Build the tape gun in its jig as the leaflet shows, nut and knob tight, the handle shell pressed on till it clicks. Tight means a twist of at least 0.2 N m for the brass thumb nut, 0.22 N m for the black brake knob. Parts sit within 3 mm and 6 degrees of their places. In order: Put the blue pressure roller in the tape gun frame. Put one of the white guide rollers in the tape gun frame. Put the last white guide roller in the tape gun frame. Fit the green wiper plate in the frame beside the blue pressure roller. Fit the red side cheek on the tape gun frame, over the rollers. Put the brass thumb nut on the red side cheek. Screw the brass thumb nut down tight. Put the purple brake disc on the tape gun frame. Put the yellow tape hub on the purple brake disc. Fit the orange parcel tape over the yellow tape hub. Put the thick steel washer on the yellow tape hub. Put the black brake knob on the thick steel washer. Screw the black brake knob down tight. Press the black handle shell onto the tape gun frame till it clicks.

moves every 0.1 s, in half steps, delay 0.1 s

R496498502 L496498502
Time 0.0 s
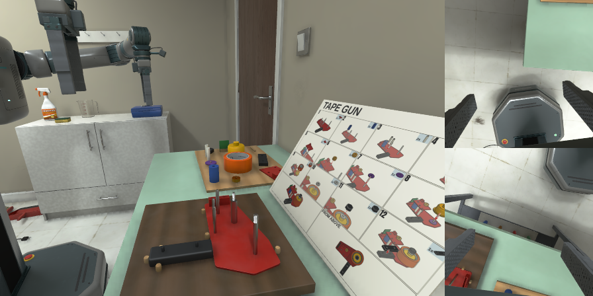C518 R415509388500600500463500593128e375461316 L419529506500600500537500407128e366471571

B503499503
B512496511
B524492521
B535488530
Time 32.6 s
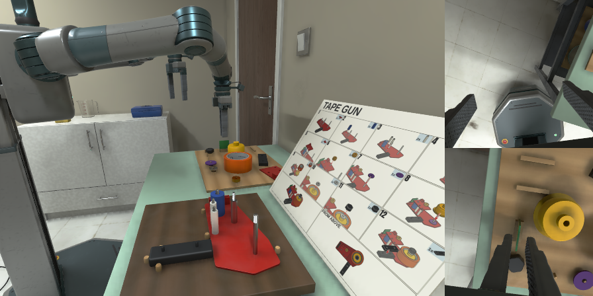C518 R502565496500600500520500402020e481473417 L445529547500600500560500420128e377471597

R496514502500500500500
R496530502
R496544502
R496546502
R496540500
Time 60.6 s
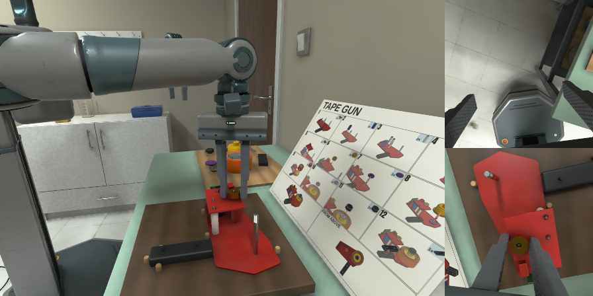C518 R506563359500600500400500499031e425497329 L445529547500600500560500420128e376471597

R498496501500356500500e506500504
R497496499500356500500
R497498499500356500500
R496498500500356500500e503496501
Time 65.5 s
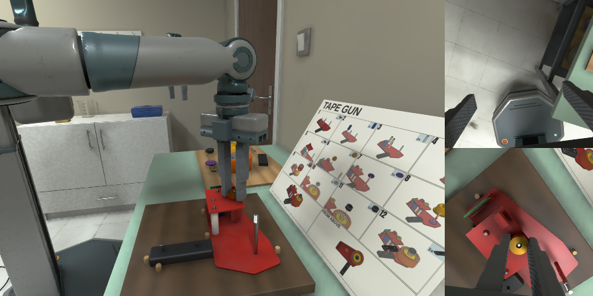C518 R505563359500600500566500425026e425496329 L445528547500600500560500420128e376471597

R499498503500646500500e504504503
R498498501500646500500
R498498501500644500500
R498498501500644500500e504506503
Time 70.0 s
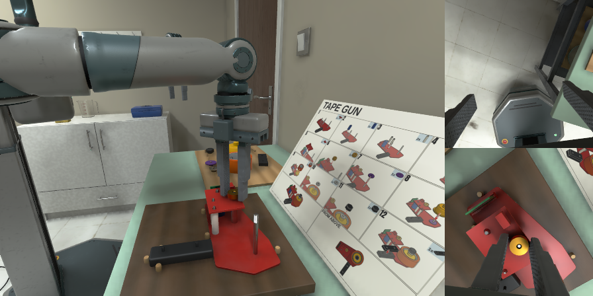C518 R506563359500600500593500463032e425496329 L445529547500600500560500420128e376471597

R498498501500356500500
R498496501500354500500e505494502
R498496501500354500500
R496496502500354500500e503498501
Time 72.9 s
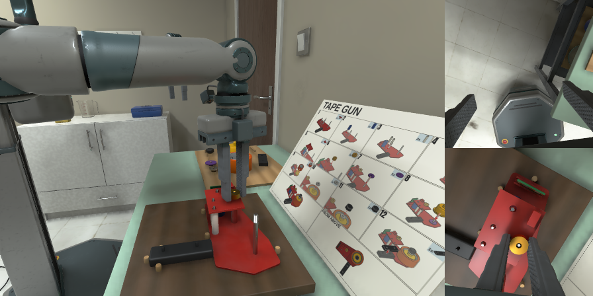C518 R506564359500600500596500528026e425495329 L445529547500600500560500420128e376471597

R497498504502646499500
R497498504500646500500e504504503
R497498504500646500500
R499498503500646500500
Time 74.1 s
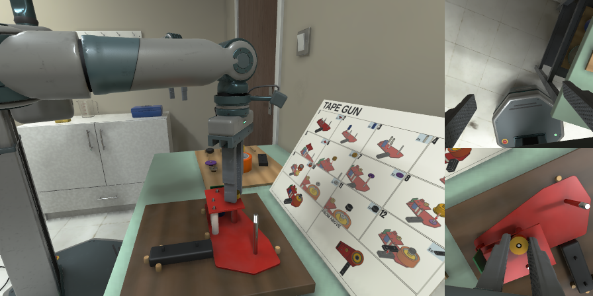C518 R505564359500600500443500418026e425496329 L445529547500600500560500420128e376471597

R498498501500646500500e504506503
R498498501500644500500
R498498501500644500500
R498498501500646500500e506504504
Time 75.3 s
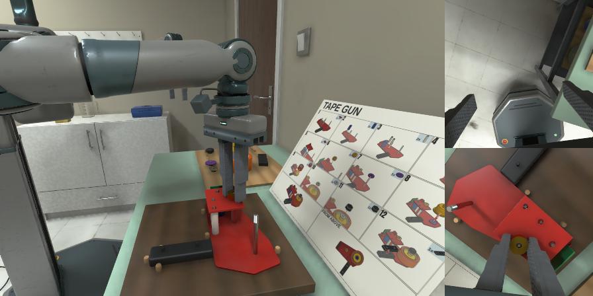C518 R506564359500600500434500575026e425498330 L445529547500600500560500420128e376471597

hold
R496496502500500500510
R496496502500500500506
hold
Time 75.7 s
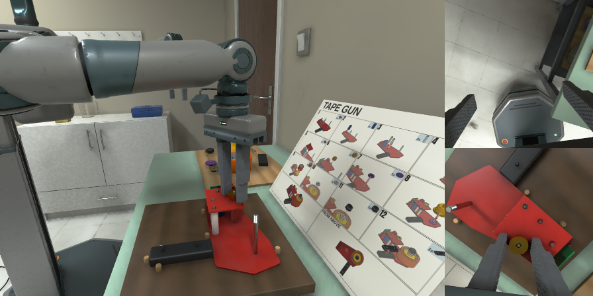C518 R506564359500600500434500575032e425498330 L445529547500600500560500420128e376471597

R497498499
R497498499500482500500
R497498499500440500500
R498498501500398500500
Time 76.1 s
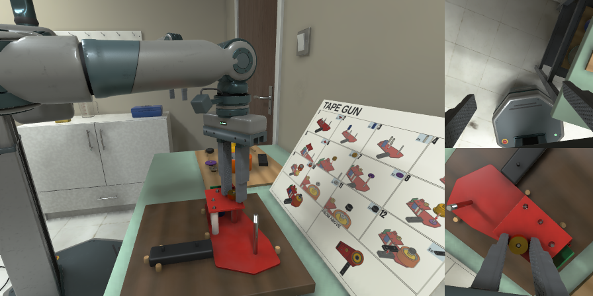C518 R506564359500600500426500567032e425498330 L445529547500600500560500420128e376471597

R498498501500370500500e505492502
R498498501500358500500
R497496499500354500500e504502503
R497496499500352500500
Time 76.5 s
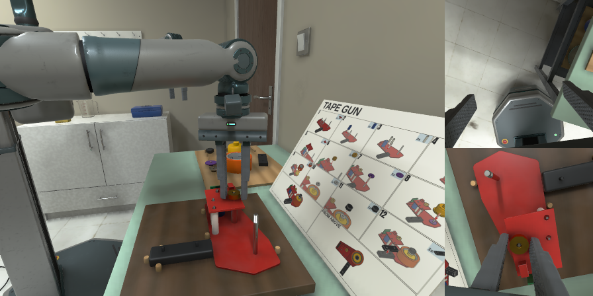C518 R506564359500600500400500499032e425497330 L445529547500600500560500420128e376471597

R496496500499352498500
R496498502499352498500e503498501
R496498502500352500500
R498498501500352500500
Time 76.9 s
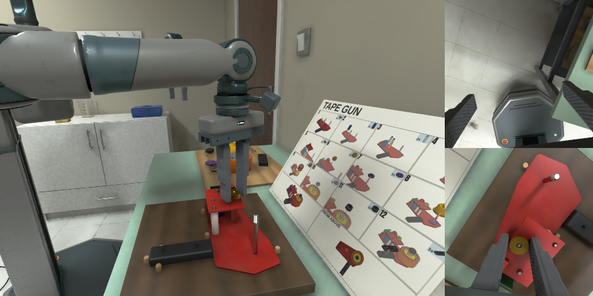C518 R505564359500600500434500425032e425497329 L445529547500600500560500420128e376471597

R498496501500352500500e503496501
R498496501502352499500
R497496499500352500500e503498501
R497498499500352500500
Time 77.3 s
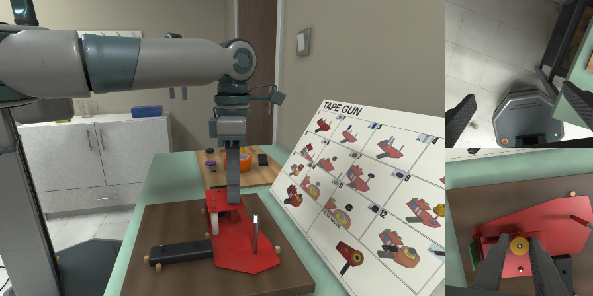C518 R506564359500600500511500401032e425496329 L445529547500600500560500420128e376471597

R498498501500352500500e506500504
R498496501500352500500
R498496501500352500500
R496498500500370500500e503496501
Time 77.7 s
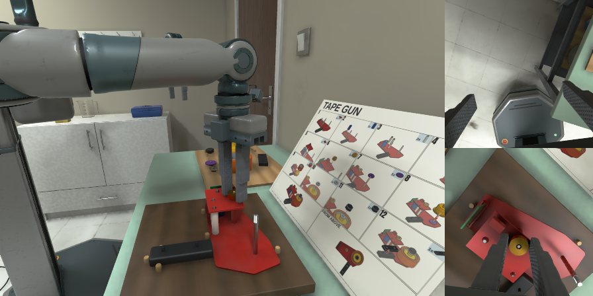C518 R506564359500600500581500441032e425496329 L445529547500600500560500420128e376471597

R496498502500412500500
R496496502500454500500
R498496501
hold
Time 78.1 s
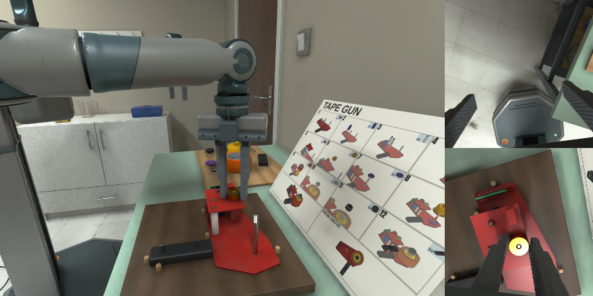C518 R506564359500600500597500476032e425496329 L445529547500600500560500420128e376471597

hold
hold
R496498500502500499484
hold
hold
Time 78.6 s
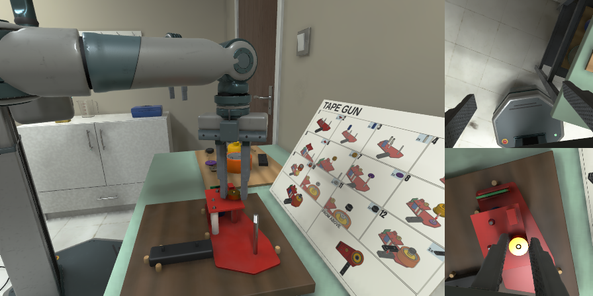C518 R506564359500600500597500477026e425496329 L445529547500600500560500420128e376471597

hold
R497496499500504500500
R497496499500536500500
R497498499500578500500
R498498501500612500500e506502504
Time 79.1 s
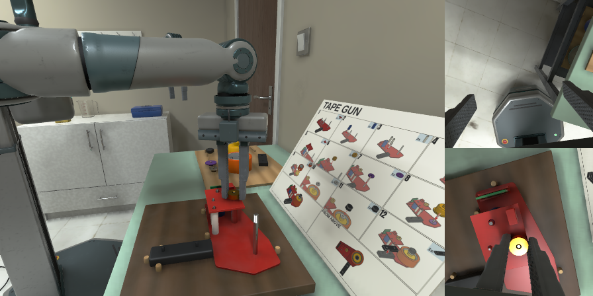C518 R506564359500600500594500467026e425495329 L445529547500600500560500420128e376471597

R496498502500630500500
R496498502500636500500
R496498502500638500500e504504503
R496498502500638500500
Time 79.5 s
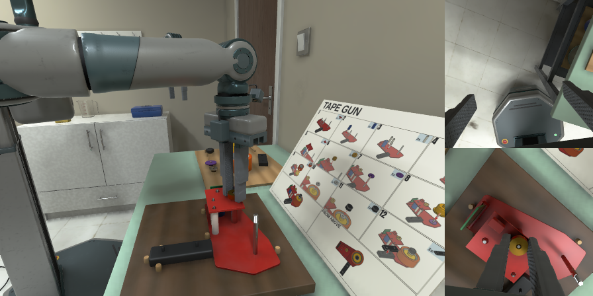C518 R506564359500600500550500413026e425496329 L445529547500600500560500420128e376471597

R496496502500640500500
R496496502500640500500e506504504
R496498502500640500500
R496498502500638500500
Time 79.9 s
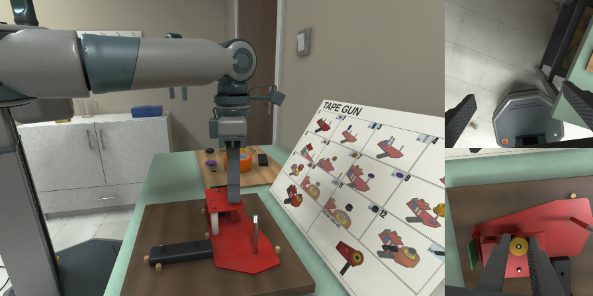C518 R506564359500600500474500403026e425497329 L445529547500600500560500420128e376471597

R496498502500638500500e506504504
R496498502500638500500
R496498502500640500500
R497498504500640500500e506502504
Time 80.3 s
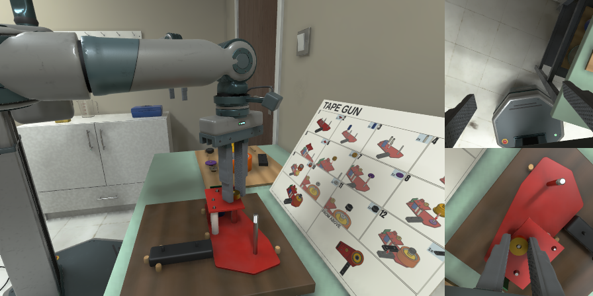C518 R506564358500600500414500450026e425497329 L445529547500600500560500420128e376471597

R497498504500640500500
R497498504502638499500
R497498504502636499500e506504504
R497498504502604499500
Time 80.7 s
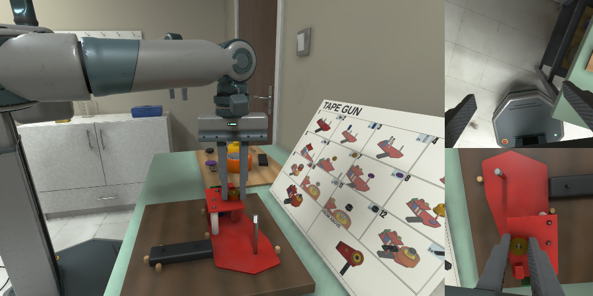C518 R505564359500600500403500525026e425497329 L445529547500600500560500420128e376471597

R498498501500564500500
hold
hold
hold
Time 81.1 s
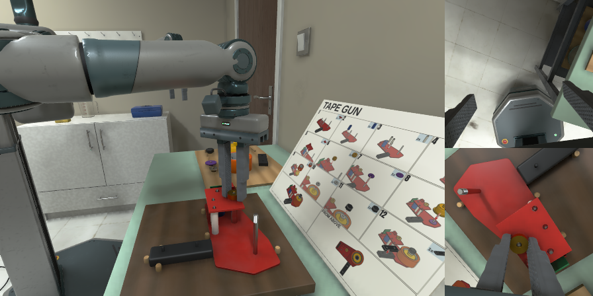C518 R506564359500600500418500557025e425498330 L445529547500600500560500420128e376471597

hold
R496498500500502500510
R496494502500500500506
R496474500
R495452504500498500500
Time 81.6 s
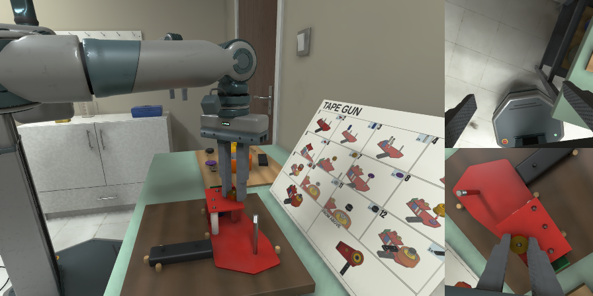C518 R506564359500600500418500557025e425498330 L445529547500600500560500420128e376471597

R492442524502488499500
R483450548500478500500
R475470576500466500500
R470484599500458500500e520494510
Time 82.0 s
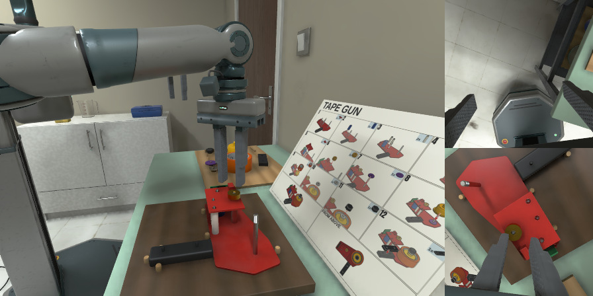C518 R504556365501600500413500549031e426497330 L445528547500600500560500420128e376471597

R465494612500454500500
R463500617500452500500
R462504620500450500500
R462508620501450502531
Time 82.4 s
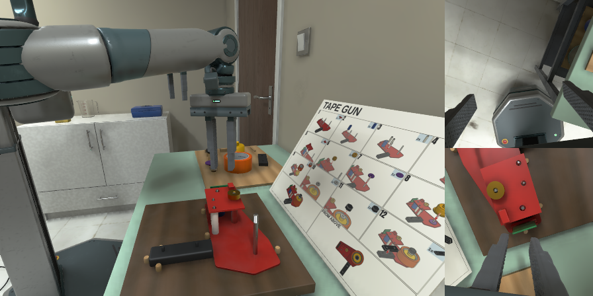C518 R499556384501600500403501524031e430494332 L445529547500600500560500420128e376471597

R462512620501450502500
R465514621503450501500
R465516621503450501500
R467518620502450499500
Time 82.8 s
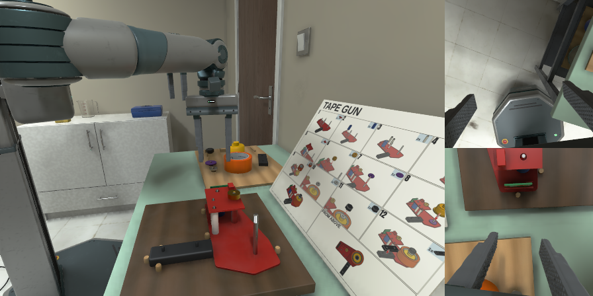C518 R493558403500600500400500496062e439489337 L445529547500600500560500420128e376471597

R467520620500450500500
R469522621500450500500
R471524620503450501500e577460578
R473526619503452501500e578460585
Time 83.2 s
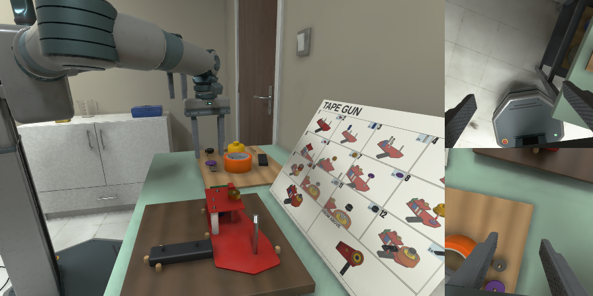C518 R489562423500600499405500468062e451483348 L445529547500600500560500420128e376471597

R477528619503452501500e579462591
R481532618502452499500e579466604
R489540616502450499500
R497544610502452499500
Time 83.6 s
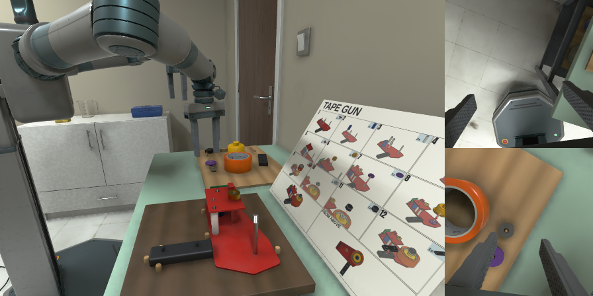C518 R486568442500600500418500443062e463477363 L445529547500600500560500420128e376471597

R507544590500460500500
R512540567500470500500
R512528539502482499500
hold
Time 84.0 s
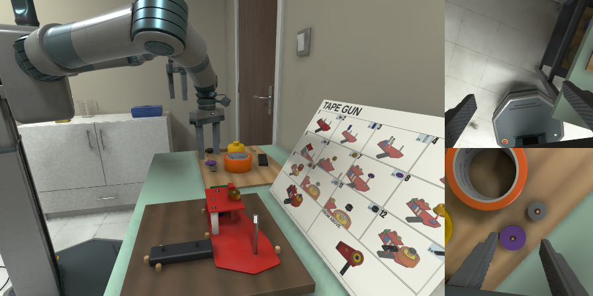C518 R488575455500600500430500428062e471476377 L445529547500600500560500420128e376471597

hold
hold
hold
hold
R498516501
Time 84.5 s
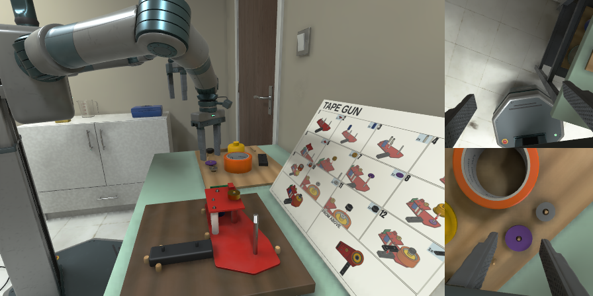C518 R488576455500600501431501427062e471477377 L445529547500600500560500420128e376471597

R498530501498500501500
R497534499
R498526501
R496516502
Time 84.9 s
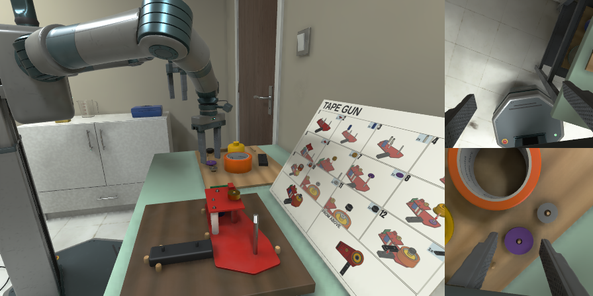C518 R488580455500600500431500427062e472479379 L445529547500600500560500420128e376471597

hold
hold
R497498499500500500475
hold
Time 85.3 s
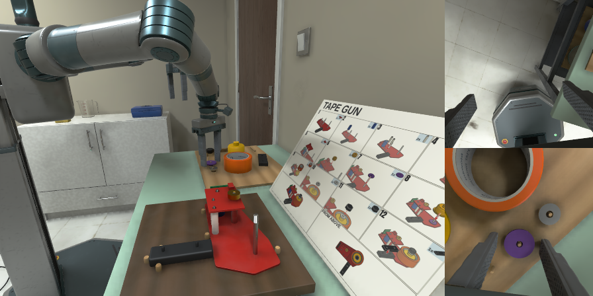C518 R488582456500600500431500427062e473479379 L445529547500600500560500420128e376471597

hold
hold
R498494501
R498478501500500500492
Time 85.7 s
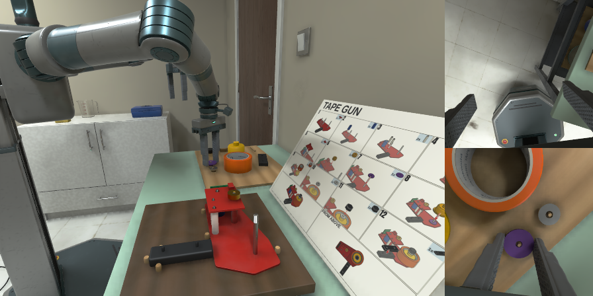C518 R488582456500600500431500427043e473479379 L445529547500600500560500420128e376471597

R498456496
R501430479
R507412455
R513414421
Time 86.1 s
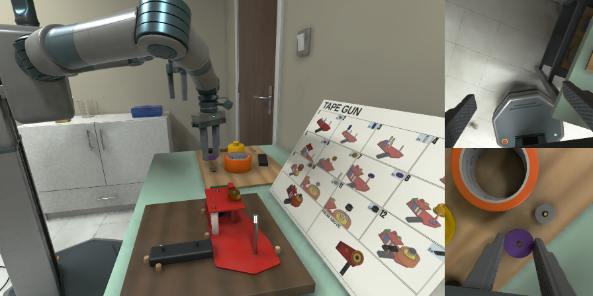C518 R489573453500600500431500427043e470477374 L445529547500600500560500420128e376471597

R520424393500498500500
R522438374
R524450364
R525458362
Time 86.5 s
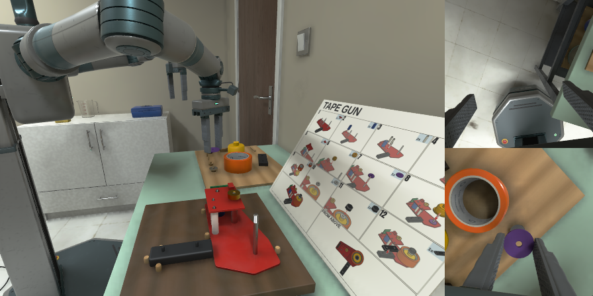C518 R493562434500600501432500427043e459479357 L445529547500600500560500420128e376471597

R526466359497498499500
R528470358
R527474356
R527478356
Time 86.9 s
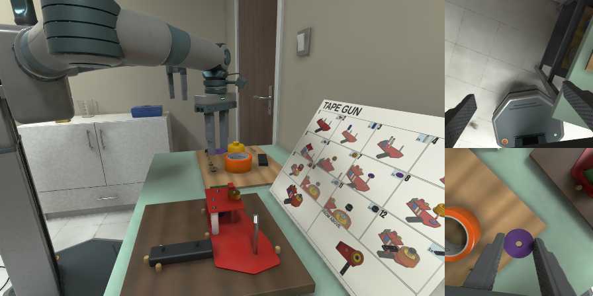C518 R498557411500600501433500426043e446485343 L445529547500600500560500420128e376471597

R526482355
R528484354498498501500e441538460
R528486354
R527488356
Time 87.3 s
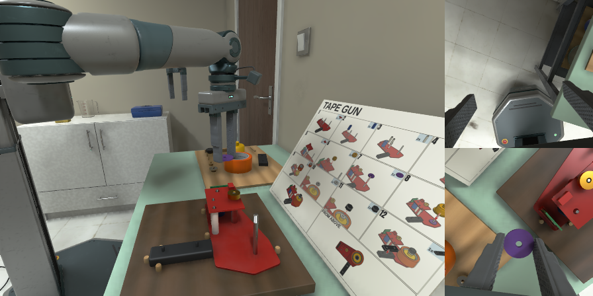C518 R503554387500600501433500426043e435491335 L445529547500600500560500420128e376471597

R527492356497498499500
R527492356
R528496354e476512487
R528498354e486512493
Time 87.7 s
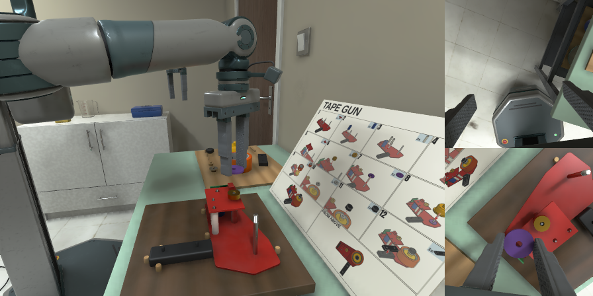C518 R508553364499600500434500425043e429495331 L445529547500600500560500420128e376471597

R528502356499498498500
R526506368
R523508385
R516510417
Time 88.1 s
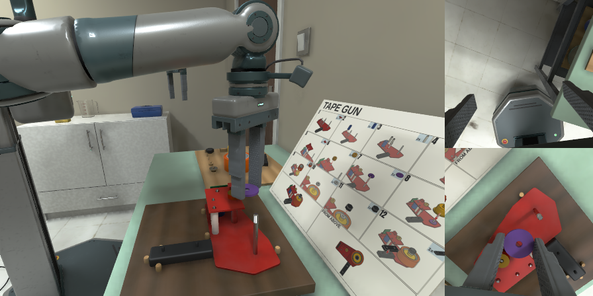C518 R512554341499600501434501424043e428495331 L445529547500600500560500420128e376471597

R511508448
R505504473
R502500490497500499500
hold
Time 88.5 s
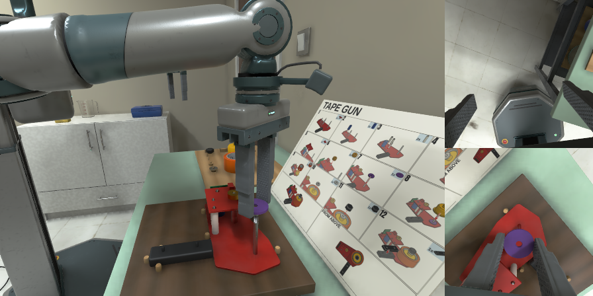C518 R514556335500600500435500424043e428495331 L445529547500600500560500420128e376471597

hold
hold
R497504499
R497512499
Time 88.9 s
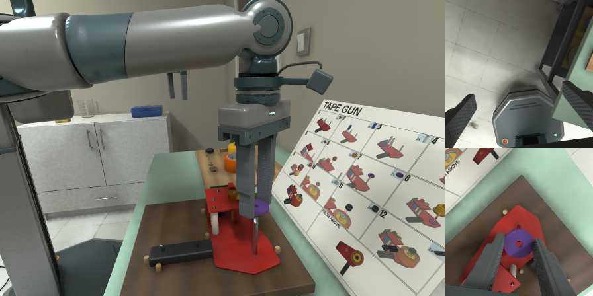C518 R514556335500600500435500424043e428494331 L445529547500600500560500420128e376471597

R497518499
R498522501
R498528501e504506503
R498540501e506508504
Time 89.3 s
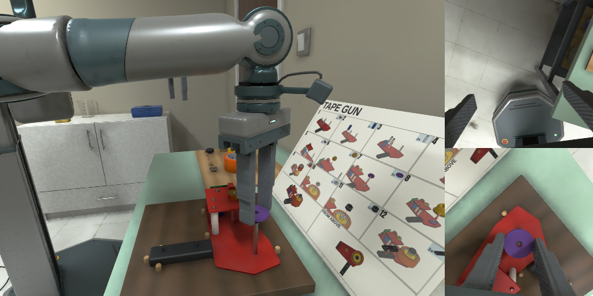C518 R514560335500600500435500424043e428495331 L445529547500600500560500420128e376471597

R498554501
R498564501
R497572499
R496572500
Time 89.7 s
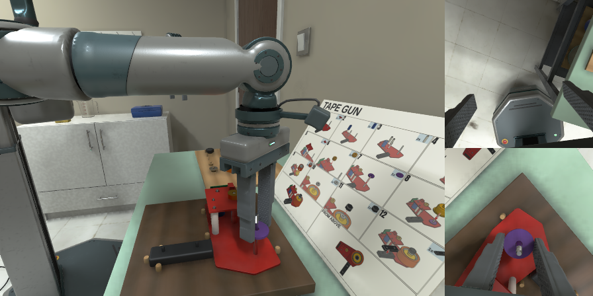C518 R514570335500600500435499424043e429496331 L445529547500600500560500420128e376471597

R496558500
R496540500
R496522500
hold
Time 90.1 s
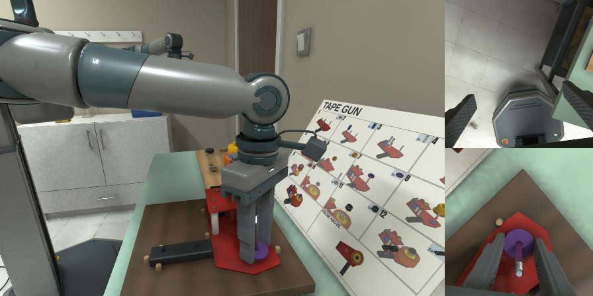C518 R514579334500600500435500424043e430495332 L445529547500600500560500420128e376471597

R498500501
hold
R498498501
hold
R498498501500500500510
hold
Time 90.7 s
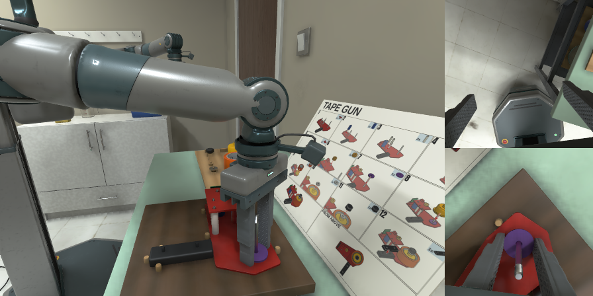C518 R514579335500600500435500424043e430495332 L445529547500600500560500420128e376471597

hold
hold
hold
hold
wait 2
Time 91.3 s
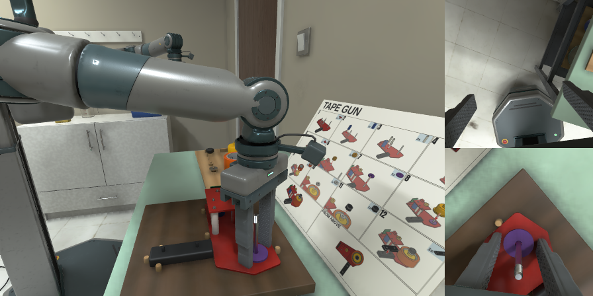C518 R514579334500600500434500424052e430495332 L445529547500600500560500420128e376471597

R496496502
R496484502
R496468502
R498446501e500504500
R496430500
R497426499
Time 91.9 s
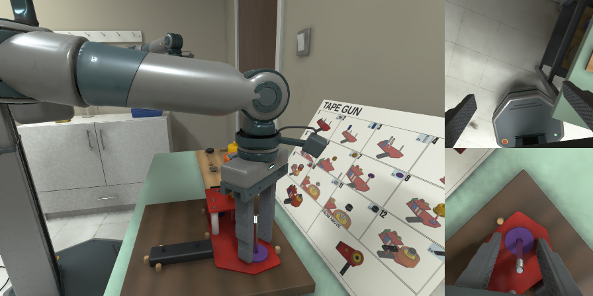C518 R514574335500600500435500424053e429496331 L445529547500600500560500420128e376471597

R495430503
R485434514
R474436534500498500500
R468442568e491508495
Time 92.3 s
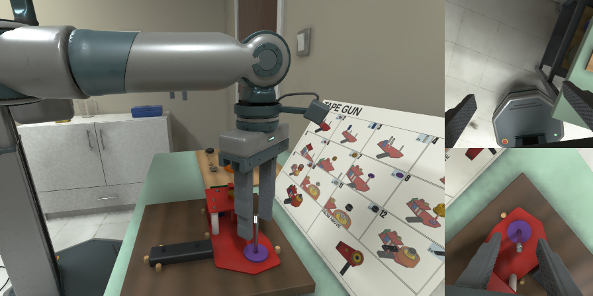C518 R513563336500600500435500424053e427496330 L445529547500600500560500420128e376471597

R471450602500496500500e500502500
R478462626e515498508
R486472638501496502500
R490482642501496502500
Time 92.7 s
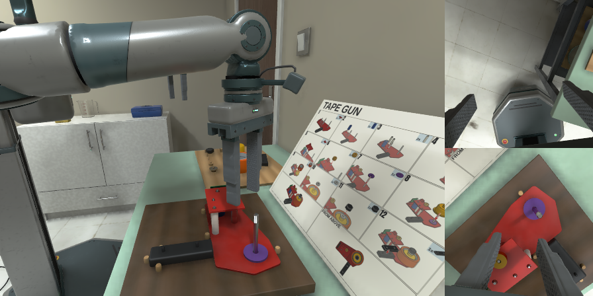C518 R509555352501600500436500423053e427496330 L445529547500600500560500420128e376471597

R494488645501496502500
R494492645
R497494646502496499489
R498496645502496499500
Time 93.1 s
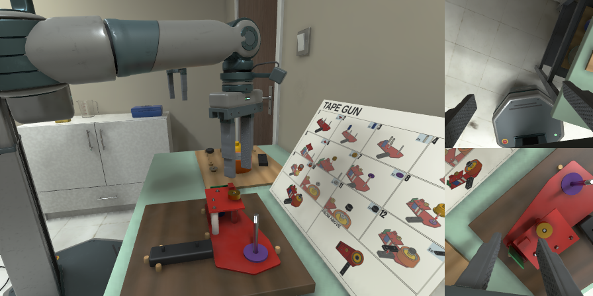C518 R509554375500600499437499422053e435491335 L445529547500600500560500420128e376471597

R498500645
R500500644503496501500
R500504644
R503504645503496501500
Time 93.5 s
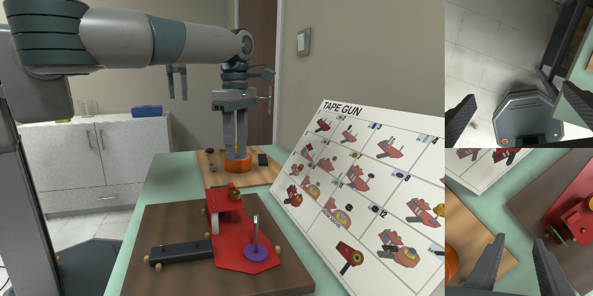C518 R509554399500600499439500421042e446484344 L445529547500600500560500420128e376471597

R503506645500496500500e581456586
R505506644500496500500e580454593
R505506644502496499500e575454597
R506508641502496499500
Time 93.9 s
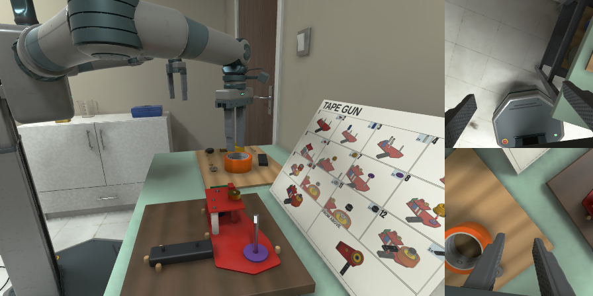C518 R510555422500600499441499419042e459477358 L445529547500600500560500420128e376471597

R506508641
R506512641502496499500
R506512643
R506514643502496499500
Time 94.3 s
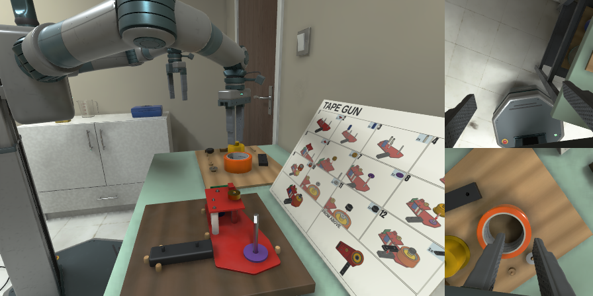C518 R512557445500600499443499418042e470472376 L445529547500600500560500420128e376471597

R506516643
R506520641502496499500
R504522633e539498632
R503522609e528502611
